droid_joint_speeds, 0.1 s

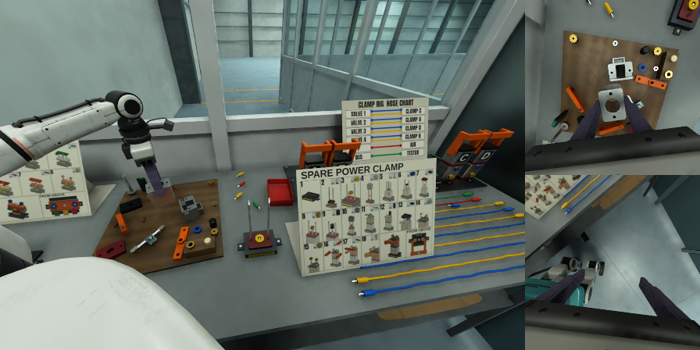R joints 141 76 -98 128 -52 114 -120, 260 -310 328, 0 0 -100, 0 -100 0, 128. L joints 96 98 -89 92 89 -97 -29, 320 604 153, 0 0 -100, -39 -92 0, 52. Torso joints 376. Base. Head 36 36. Camera 141 52 541, 65 48 -59, 59 -81 0

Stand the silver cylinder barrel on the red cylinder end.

[0.00, 0.00, 0.00, 0.00, 0.00, 0.00, 0.00, 0.00, 0.08, -0.23, 0.31, 0.52, 0.18, -0.36, 0.49, 0.67, 0.000, 0.000, 0.000, 0.00, 0.00, 0.00]
